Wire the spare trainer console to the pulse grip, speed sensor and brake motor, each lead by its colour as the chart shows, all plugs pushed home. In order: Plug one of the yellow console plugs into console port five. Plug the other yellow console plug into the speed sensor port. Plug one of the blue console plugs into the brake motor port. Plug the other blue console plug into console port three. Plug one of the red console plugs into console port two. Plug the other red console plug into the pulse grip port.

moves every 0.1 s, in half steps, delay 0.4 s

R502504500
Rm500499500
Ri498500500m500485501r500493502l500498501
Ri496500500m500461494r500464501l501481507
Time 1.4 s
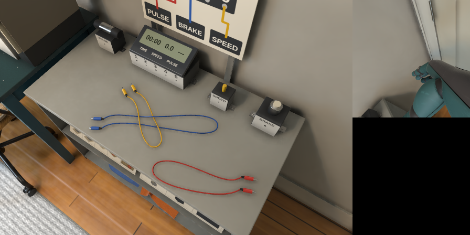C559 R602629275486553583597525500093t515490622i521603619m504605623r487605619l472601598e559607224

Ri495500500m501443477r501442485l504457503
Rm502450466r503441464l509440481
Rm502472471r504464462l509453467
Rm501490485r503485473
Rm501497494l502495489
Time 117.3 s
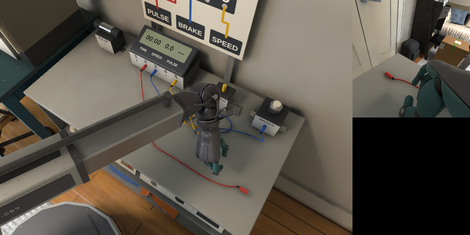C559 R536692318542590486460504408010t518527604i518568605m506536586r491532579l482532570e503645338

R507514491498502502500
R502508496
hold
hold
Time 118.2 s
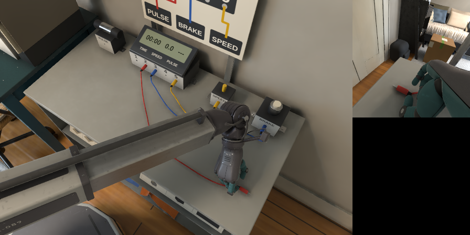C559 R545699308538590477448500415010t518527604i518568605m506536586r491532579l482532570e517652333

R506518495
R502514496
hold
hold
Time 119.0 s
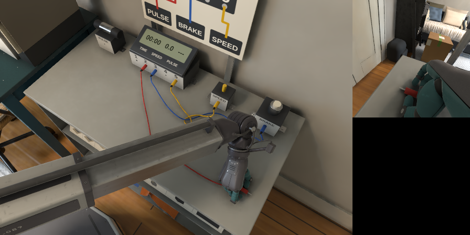C559 R548705303536590474443500418010t518527604i518568605m506536586r491532579l482532570e522658329

R500504500t500503500i501496500
Ri501496500
R500506500t500502500i501496499
R500508498t499502500i500496499
Rt499503500i500496499
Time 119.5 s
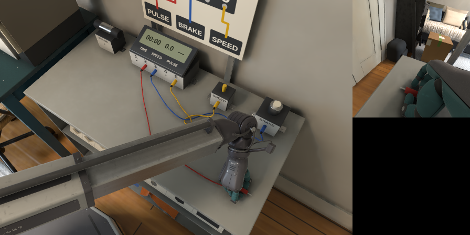C559 R548705303536590475443500418003t518532604i518563604m506536586r491532579l482532570e522658329

Rt499504501i500496500
R500508498t499501500i500499499
Rt500504499i501496498m500499498r500499497l501500499
Rt500507497i502493496m500498496r500499496l501499496
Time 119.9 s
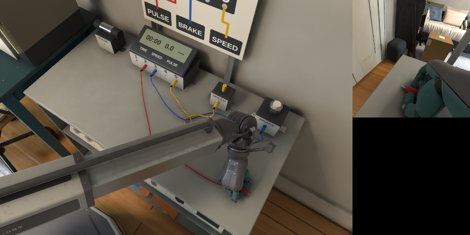C559 R548705303536590475443500418000t519534603i519559604m506536586r491532578l482532570e522658329

Rm500498496r500499496l502499496
Rt499507497i501493496m500498496r500499496l502499496
Rm500498496r500499496l502500496
Ri500492496m500499496r500499496l501499496
Ri501492496m500499496r500499496l501499496
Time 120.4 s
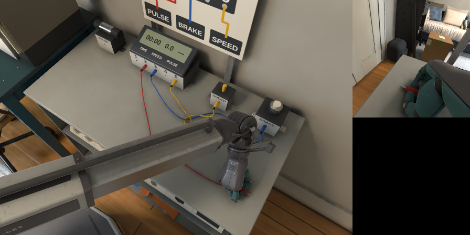C559 R548705303536590475443500418000t519536603i520558603m506535584r491531576l482532567e522658329

R500500498t499509495i502490494m500499496r500499496l500499496
R498494500502500500500t500510495i503489494m500499496r500499496
R490486505502498498500t500509495i502490494m500499496r500499496
R479476514502496496500t500505497i501494497m500500496r500500496l500501498
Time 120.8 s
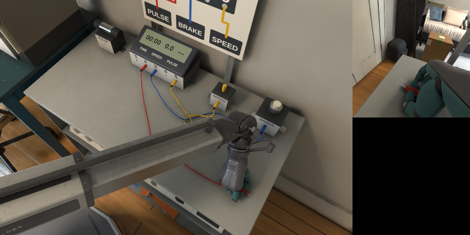C559 R548705303536590475443500418000t519536603i519558603m506533579r491530572l484531562e522658329

R465470529502492496500t500504497i501495497r500500496
R450472544504486498500m500500497r500500496
R437476557506482499500m500501498
R429480562506478499500t500505497r500500497
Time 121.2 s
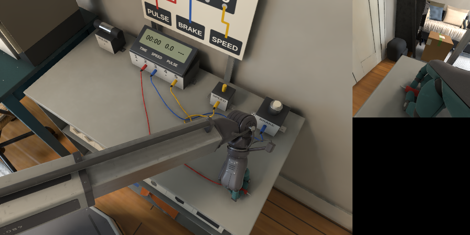C559 R547703305537590476444501417000t518536604i519557603m507532574r492529568l483530558e518655330

R424484566508474501500t500507496i501492496
R426486568508474501500t501508495i502491495
R426488570508474501500t501509495i502490494
R424490570508474501500t501510494i502489493
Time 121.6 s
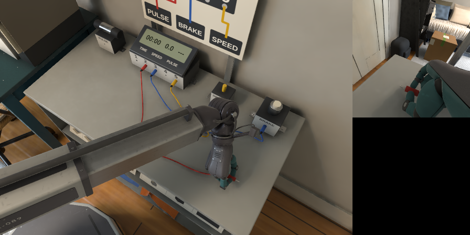C559 R535697316542589484454505412000t518536604i519558604m507532570r492529565l483531556e501648338

R424492568508474501500t501512493i502488492
R426494568508474503500
R426496568508474503500i499489493
R426498570508472503500
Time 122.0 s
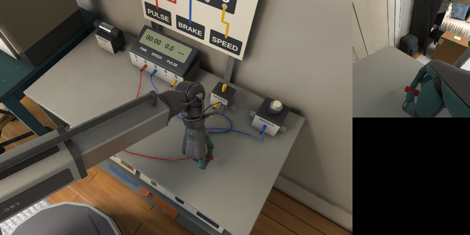C559 R518693332544590497472510404000t518537604i519557604m507533570r492528564l483531556e480644346

R426498570508472503500
R426498568508472503500
R428498568508472503500
R426498570508472503500
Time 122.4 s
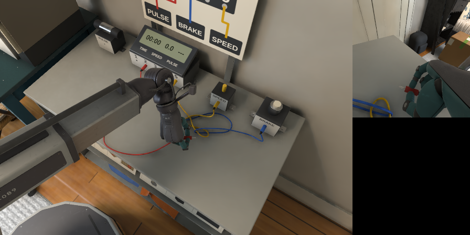C559 R501692348542590511492515401000t517536605i521556603m507533570r492529564l483531556e461641353

R426500572508474503500
R428500572508474503500
R428500570508472503500
R428500570508472503500
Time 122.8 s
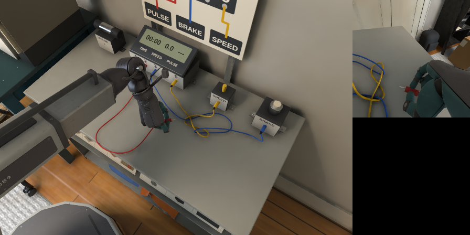C559 R485691364537590524513520403000t517536605i521556603m507533570r492529564l483531556e443639360

R430502572508474505500
R430502572508474505500
R430502572506474502500
R430504572508474503500
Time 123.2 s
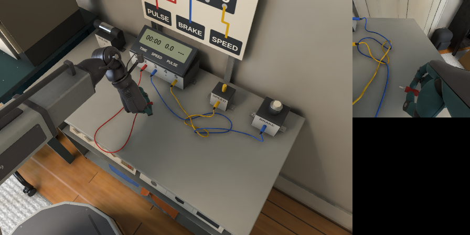C559 R468691381530589535532525409000t517536605i521556603m507533570r492529564l483531556e428638367

R430504574508474503500
R430504574508476503500
R432504575506476504500
R432506575506476504500
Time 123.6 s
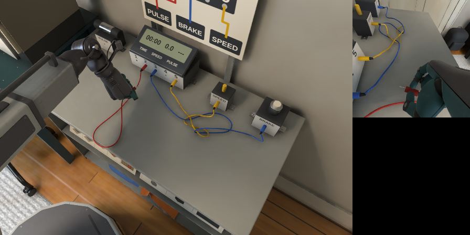C559 R452691398520588543549529418000t517536605i521556603m507533570r492529564l483531556e415638375

R434506575508476503500
R433508577508476503500
R435508577508478505500
R437510579508478505500
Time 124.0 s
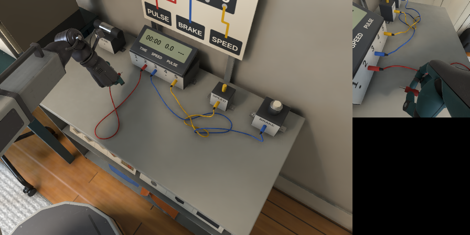C559 R436692415510586550562534429000t517536605i521556603m507533570r492529564l483531556e403638385

R446512576506482502500
R458514567504486502500
R474512550504490502500
R490508529502494502500
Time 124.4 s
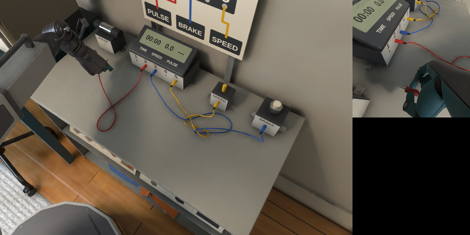C559 R420693433499584555573538443000t517536605i521556603m507533570r492529564l483531556e393640395

R499506514t502511493i501491494
Rt501507496i500494497m500500499
Rt501506496i501495497
R502500498
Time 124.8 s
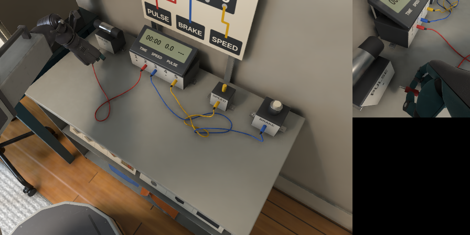C559 R412696446493582556577540451000t517536605i521556603m507533570r492529564l483531556e389642404

hold
Ri500494497
hold
hold
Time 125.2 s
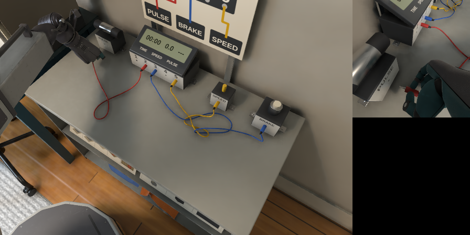C559 R412696447492582556577541451000t517536605i520557603m507533570r492528564l483531556e390643405

hold
R507500509498504500500
R513500517498506500500
R512500519498506500500
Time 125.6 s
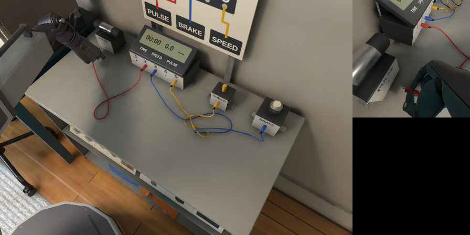C559 R412696447492582556577541451000t517536605i519557603m507533570r492528564l483531556e390643405

R511500515498506500500
R509500511500504500500
R507502509
R505502506
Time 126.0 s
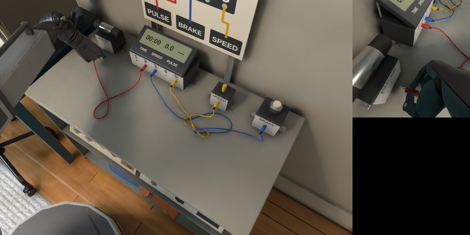C559 R414696450494583556576540449000t517536605i519557604m507533570r492528564l483531556e391642410

R504500504
R504500504
R504500504
hold
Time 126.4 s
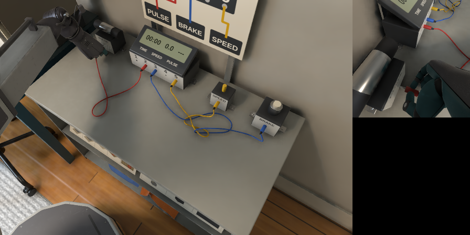C559 R415696452495583555575540447000t517536605i519557604m507533570r492528564l483531556e392643412

hold
Rt501507495i501493496
Rt501506496i501494497
R502502500
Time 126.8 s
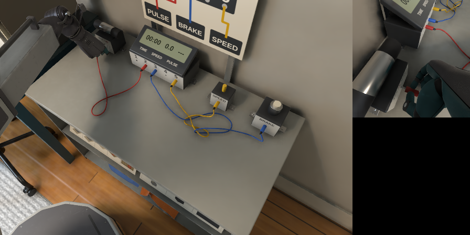C559 R416696454495583555575540447000t517536605i519557604m507533570r492528564l483531556e393642413

hold
R502502502i501493496
Rt501508495
R504500502t502509495i502491495
R504500502t502510494i502490494
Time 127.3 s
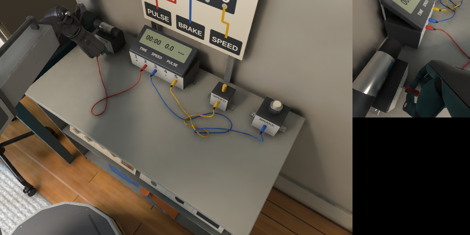C559 R416696454495583555575540447000t517536605i519557604m507533570r492528564l483531556e393642413

Rt502511493i502489493
Rt502512492
hold
R502502502t503515490i501487491m500500501
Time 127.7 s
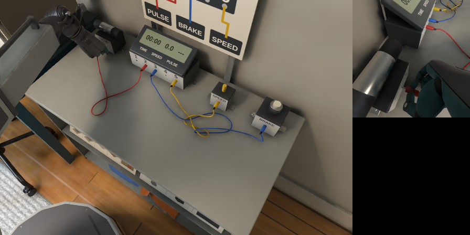C559 R416696454495583555575540447000t517537605i520557603m507533570r492528564l483531556e393642414

R503502506t503521484i502482485r500501499l501500502
R505502508t504523483i503480484
R507502509l501500501
R507502509r500500498
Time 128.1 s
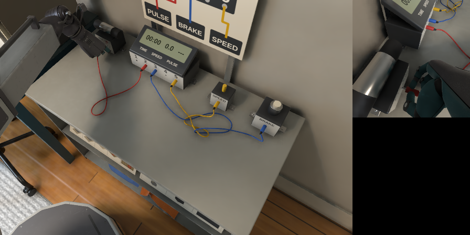C559 R416696454495583555575540447000t517537605i521556603m507533570r492528564l483531556e393642414

R507502511i505480483m500500499
R507502513
R509502515
R509502515
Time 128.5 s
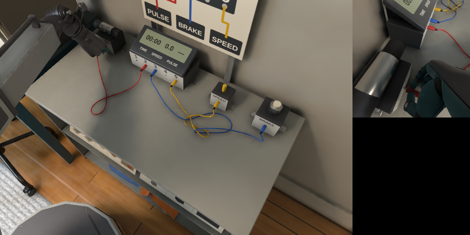C559 R417696455495583555575540447000t516537605i519556603m507532570r492529565l483531557e393642415

R507502513
hold
hold
R502502500
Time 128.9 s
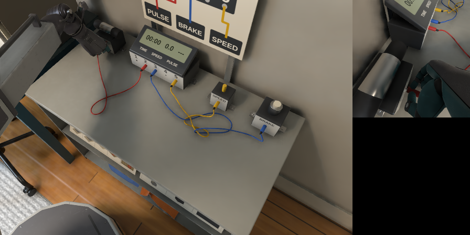C559 R418696456495583555575540447000t514538604i519557604m507533570r492529564l484531556e394642417

R498502496
R499504494
hold
hold
